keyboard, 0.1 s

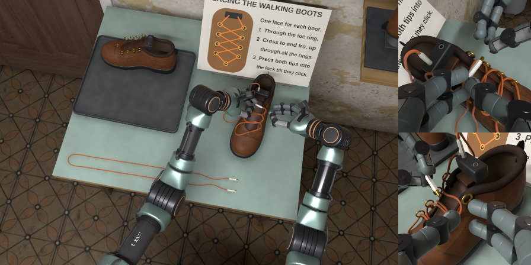R 261 1245 559, -63 53 58, 75 22 62, 8, tips 0 -13 145, 12 12 147, -12 12 146. L 180 1222 577, 65 70 28, 16 24 -96, 0, tips 0 8 147, 12 -4 148, -12 -3 148. Base. Camera 2144, 1 93 36, 100 -1 0

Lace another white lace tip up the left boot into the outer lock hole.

R> d5 f3 w1 i2 q1 L> r2 k1 q5 j3 thumb 0 -2 -1 index 0 1 -1 middle 0 1 -1
